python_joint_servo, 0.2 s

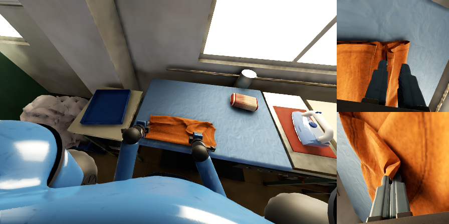R joints -29 -22 127 -23 -64 -59, 435 -109 849, 74 1 -67, -67 0 -74, 3. L joints -1 -23 142 -1 -77 -89, 420 212 907, 67 0 -74, 74 0 67, 20. Torso joints 637. Base. Head 10 55. Camera 101 13 1552, 56 10 -82, 18 -98 0
right.servo_j([-0.505, -0.376, 2.220, -0.404, -1.110, -1.031])
right.gripper.move(0.003)
left.servo_j([-0.019, -0.395, 2.471, -0.012, -1.343, -1.552])
left.gripper.move(0.020)
torso.move(0.637)
base.move(0.000, 0.000, 0.000)
head.move(0.176, 0.961)

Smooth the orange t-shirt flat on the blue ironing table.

right.servo_j([-0.525, -0.396, 2.220, -0.434, -1.085, -0.999])
right.gripper.move(0.000)
